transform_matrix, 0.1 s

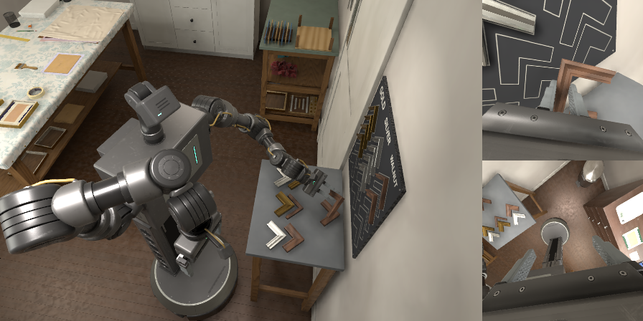R 393 -233 1476, 0 0 -100, 0 -100 0, 110. L 609 353 1072, 93 6 -36, -18 -78 -60, 24. Base. Camera 622 -438 2198, -31 53 -79, 87 49 -1
right matrix: 1.000 0.000 0.000 0.393 0.000 -1.000 -0.001 -0.233 0.000 0.001 -1.000 1.476; gripper: 0.110
left matrix: 0.316 -0.176 0.932 0.609 -0.621 -0.781 0.063 0.353 0.717 -0.599 -0.356 1.072; gripper: 0.024
base: 0.000 0.000 0.000

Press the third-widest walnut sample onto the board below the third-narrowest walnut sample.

right matrix: 1.000 0.000 0.000 0.393 0.000 -1.000 0.000 -0.233 0.000 0.000 -1.000 1.476
left matrix: 0.178 -0.025 0.984 0.631 -0.661 -0.743 0.101 0.309 0.729 -0.668 -0.148 1.124; gripper: 0.000
